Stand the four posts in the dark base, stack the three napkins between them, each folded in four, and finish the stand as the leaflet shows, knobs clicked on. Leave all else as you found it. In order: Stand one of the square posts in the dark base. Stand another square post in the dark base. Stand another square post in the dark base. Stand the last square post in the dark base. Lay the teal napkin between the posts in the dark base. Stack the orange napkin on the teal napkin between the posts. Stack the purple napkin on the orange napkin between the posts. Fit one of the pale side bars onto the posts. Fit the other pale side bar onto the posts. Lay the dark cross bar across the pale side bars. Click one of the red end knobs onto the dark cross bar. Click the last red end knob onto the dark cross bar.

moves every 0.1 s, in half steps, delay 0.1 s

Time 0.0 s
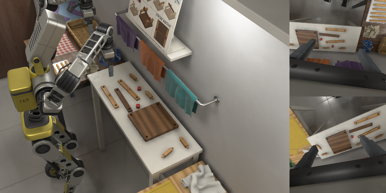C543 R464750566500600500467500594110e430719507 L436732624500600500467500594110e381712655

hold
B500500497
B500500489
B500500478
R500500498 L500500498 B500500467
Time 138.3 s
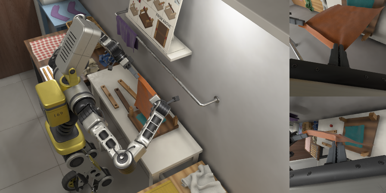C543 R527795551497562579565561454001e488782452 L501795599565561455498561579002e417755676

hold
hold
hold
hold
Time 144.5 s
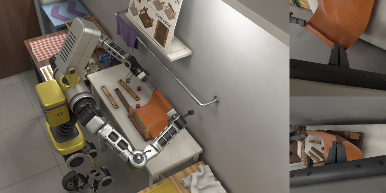C543 R550832563497562579564562454002e500807470 L524831611564562454497562578002e431775673

R484516482495500509500 L481516489497500508500e505494497
R481512481492500511500 L477514489494500511500e502494498
R477510478492502513500 L476512486494498515500e500500500
R473510480492502515500 L474512486494498515500e498504502
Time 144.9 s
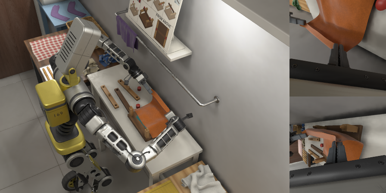C543 R547835560493564577560564452002e499806468 L521834608560563452494564576002e432774673

R473510478492500515500 L472508486492500515500e493504503
R475508478490500515500 L472508486492500515500
R475508480490500515500 L472510486492500515500
R475508480490500515500 L472508486492500515500
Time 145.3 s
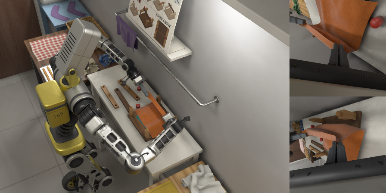C543 R541838556486567573553567449002e497805465 L515837605553567448486567573002e431776673

R474512482491502517500 L471512488491500517500
R475514480490502517500 L473514488491500517500
R475516480490500517500 L476516486491500517500
R477518480490500517500 L476518486491500517500
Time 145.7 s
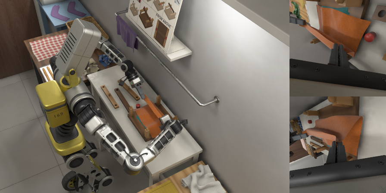C543 R535840553478569569545570444002e496804463 L509839601545569444478570568002e430778674

R478518483490500517500 L477518489491498517500
R478518483490500515500 L477520491492498515500
R480520483492502515500 L477520489492500515500
R482524485492502515500 L479522489494500515500
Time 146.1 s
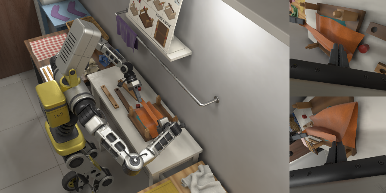C543 R529843549470571564537571440002e496803463 L504843598537570440470571564002e430781674

R482526485490500513500 L481526491494500515500
R486526488492500511500 L485526494494500511500
R489524490495500509500 L486522496495500509500
R493520491495500505500 L490520497
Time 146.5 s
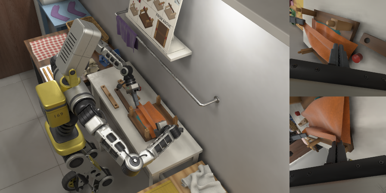C543 R525849547463570561530571436001e495804462 L500848596530571436463571560002e430786674

R495518493 L494518499
R497516495 L496516501e500502498
R499514496 L496514501e502496498
R501512496 L498512502e502500498
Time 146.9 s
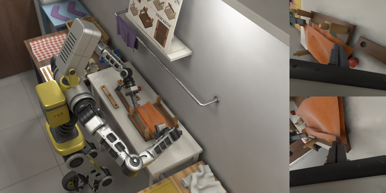C543 R524853546461570559528571435001e495805463 L499852595528570435461571559002e430788673

L500508502
R502502498
hold
hold
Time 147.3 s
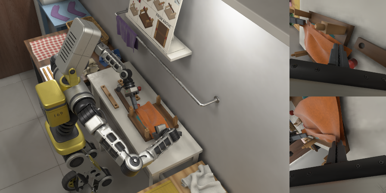C543 R524854546461570559528570435001e495805463 L498854595528570435461571559002e431788673

R503500496
hold
R502492498 L501492504
R504484499501500496500 L503484505502500498500
R506476499503500494500 L505476507505500495500
R508470501503502492500 L507470507505500493500
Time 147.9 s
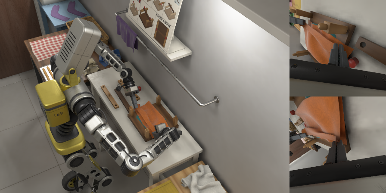C543 R524852546462571560529571436002e495804462 L499851595529571435462570560002e431787673

R512466504506502489500 L509466509505498491500
R515464506506500487500 L514466512508498487500
R523466509508500485500 L518468515508500485500
R529468512509500481500 L524468518510500483500
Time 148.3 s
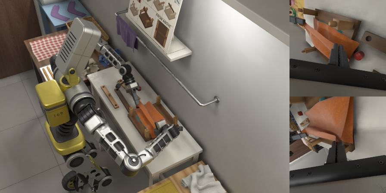C543 R526845548468571563535571439001e494802461 L501845597535571439468571563002e430782674

R532470515509502479500 L529468520511500479500
R536472517511502479500 L533472523513500480500e502470498
R540476520511500479500 L537476526513498480500e502474498
R544480520511500479500 L537480526511498479500e503478496
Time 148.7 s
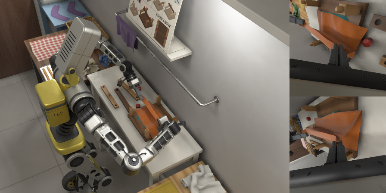C543 R533839551478569569545570444002e495801461 L508838600545570444478569569002e430777674

R542486520509502479500 L537488526511500479500e505486495
R542492520509502479500 L539490526511500479500e505494497
R545492523511502479500 L541492526511500481500
R545496523511500479500 L541496526511498481500
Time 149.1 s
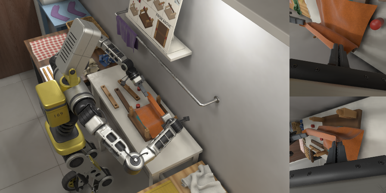C543 R541836556488566574555566450002e497804464 L516836605555566449488567574002e431774673

R542500520509500479500 L539498526513498482500
R538498518509502481500 L533496523511500481500
R531500512506502489500 L526498518506500487500
R523502509 L520504515
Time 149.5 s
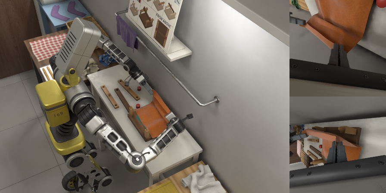C543 R549836561496562579564562454001e499807468 L523835609564562454497562578002e433774672

R517506507 L514506512
R512510504 L511508510
R508510501 L507508507502500500500
R506506499 L503506505
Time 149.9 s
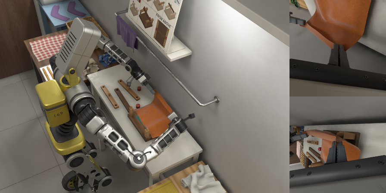C543 R552838562497561579564562454001e500809471 L526837611564561454497562579002e434776672

hold
hold
R502500498
hold
hold
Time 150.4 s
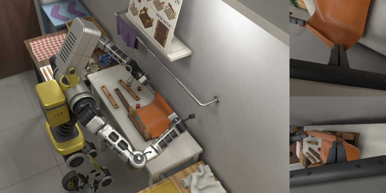C543 R552838563497561579564562454001e500809472 L526837611564561454497562579002e434777671

R501494496498500502500 L497494504499498504500e502490498
R497486493495500505500 L496486501497498508500e500490500
R493478493492502511500 L492480499494500513500e493490503
R489474490490502517500 L488478498491500517500
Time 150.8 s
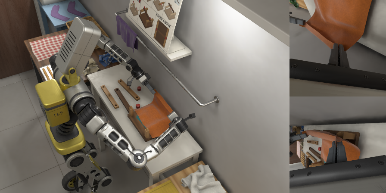C543 R552837562495562578563563454001e500808472 L526836611563563454495562578002e434775671

R486474488487500520500 L485474494489500521500
R484476486487500522500 L481476491489500523500
R480488483487500522500 L477488491486500524500
R476496482486500524500 L475498488486500524500
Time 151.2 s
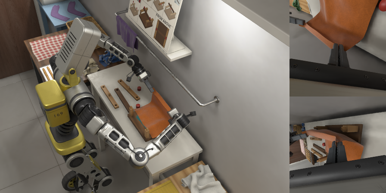C543 R549832560487567573553567448002e503806473 L523831609553567449486567573002e433775672

R473502480484500524500 L473504488486500524500
R469506479484500524500 L470506486486500524500
R467508477486502526500 L468508485486500526500
R469508477486502526500 L468510483488500525500
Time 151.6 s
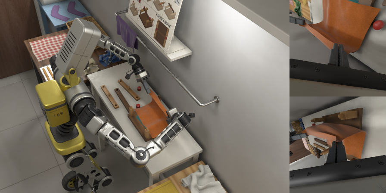C543 R542832557474570566542570442001e504804473 L517832606541570442473570566002e433778672

R471512480487500520500 L470512486491500521500
R475514480490500515500 L473514488491500517500e500504502
R476518482492500513500 L475516488492500513500e498504502
R476520482492500511500 L475520488494500511500
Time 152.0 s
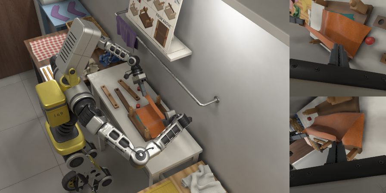C543 R536835553463571561530571436001e503804471 L511834602530571436463570561002e433779672

R478522483492500511500 L477524489494500511500
R478522483493500509500 L479524491494500511500
R480526485495500507500 L479524491
R480526485 L479524491499500504500
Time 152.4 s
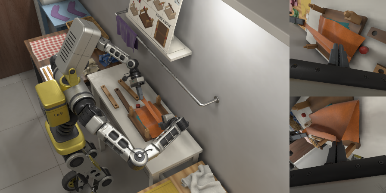C543 R531839550458570557525570433001e501804469 L506839599524570433457570557002e433782672

R480524485 L479526491
R480524485 L481526491500498500500
R482526487 L483524493
R486526488498502498500 L485524494502500498500
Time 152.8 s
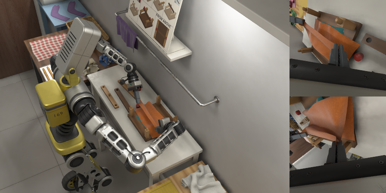C543 R526844548456570557524570433001e498804466 L502844597523570432456570557002e432784673

R489522490 L489524494
R491520493500500498500 L490520497
R493522493 L492518499500500498500
R495520493500500498500 L492520499
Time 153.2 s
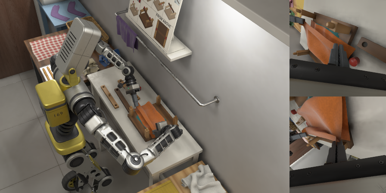C543 R523849546457570557524570433001e496804463 L499849595524570433457570557002e431786673

R495518493 L494518499
R497514495 L496514499502500500500
R500510498 L498510502e504492499
R500508498 L500506502e504490499
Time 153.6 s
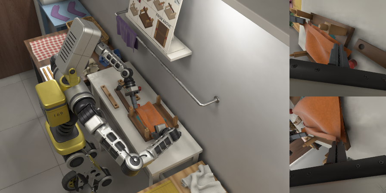C543 R522853545458570558525570433001e495804463 L498853595524570433458570558002e431788673

Le500498500
L500502502
L500502502500498498500
hold
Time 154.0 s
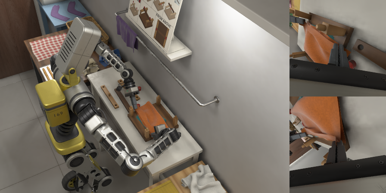C543 R522854545458570558525570433001e495804463 L497854594524570433458570558002e432787672

hold
R502500498500500498512 L501498504502500500512
hold
hold
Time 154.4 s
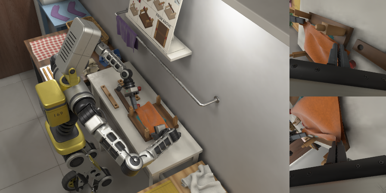C543 R522854545458570558525570433012e495804463 L497854595525570434458570558014e431787673

L500500498
hold
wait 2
R500498498 L500500502
R503496494 L497498506
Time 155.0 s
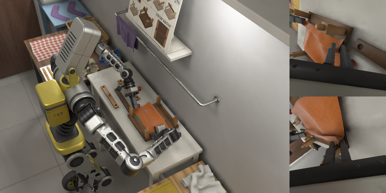C543 R522854545459570558525570433013e495804462 L498854595525571434458569558014e432787673

R505494493 L497496510
R505492491 L494494511
R508492487 L494492515
R510492485 L493490517
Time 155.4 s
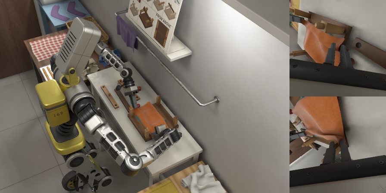C543 R523853543459570558526570433013e495803462 L497853597525571434458569558014e430787674

R510494487 L495486518
R512498488502500500500 L495484520
R518500490508500499500 L495480521
R523500493516500498500 L495474523
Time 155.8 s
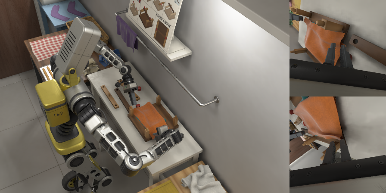C543 R525852541459570558525570434013e495802461 L496850601525571434458569558014e426786676

R531500498518500499500 L497466524
R538502503518502499500 L498462526
R542504506516502498500 L500462526
R540504506514500498500 L501464524
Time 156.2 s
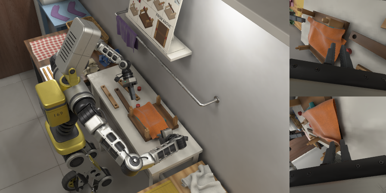C543 R532852540460562567526578443013e495805463 L495843606525571434458570558014e422783678

R534504505512500500500 L501470518e493484503
R523504505508500499500 L500478514e492486503
R512502504 Le496494501
R504500501
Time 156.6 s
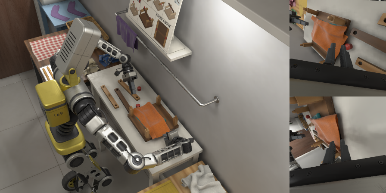C543 R539853541460556572526583451013e498809469 L495837610525571434458569558014e419780679

L500500500
hold
R500502502500500500512
R497506504
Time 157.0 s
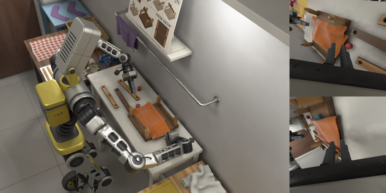C543 R539853541460556572527583451013e498809469 L495836610525571434458569558014e419780679

R495512507498502500500
R492516511496502497500
R492520513494500497500
R492520515494500497500
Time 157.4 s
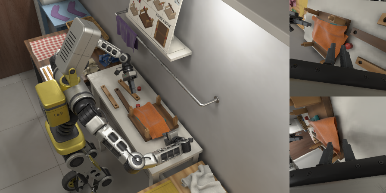C543 R538855543461558572527581449025e498810469 L495836611525571434458569558014e419780679

R491516517495502495500
R492512515
R492506513498500500500
R492504513
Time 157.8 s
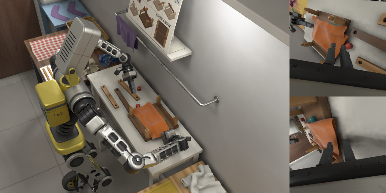C543 R537858546463561570529579446025e497811469 L495836611525571434458569558014e419780679

R492500513
R492500513
R494500513
R494498511
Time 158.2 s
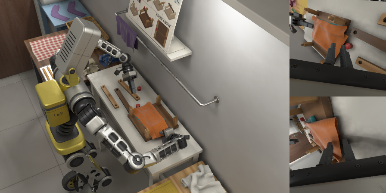C543 R535859549463561570529579446025e497812470 L495836610525571434458569558014e419780679

R497496508
R497496504
R500496502
hold
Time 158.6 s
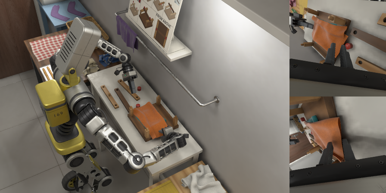C543 R534858551463561570529579446025e497812470 L495836610525571434458569558014e419780679

hold
hold
R500500500500500500491
hold
R500500500500500500492
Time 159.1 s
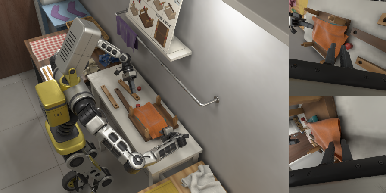C543 R534858551463561570529579446016e498812470 L495836611525571434458569558014e419780679

hold
R500500500500500500496
hold
R498500500500500500497
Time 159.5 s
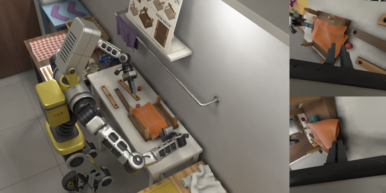C543 R534858551463561570529579446003e498812470 L495836611525571434458569558014e419780679

hold
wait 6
R500500500
R500496500
R502492500
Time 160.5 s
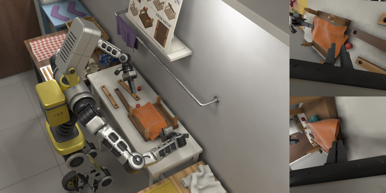C543 R534858551463561570528579446002e497812470 L495836611525571434458569558014e419780679

R502490498498498498500
R503488496
R505486495498500500500
R507486491498500500500
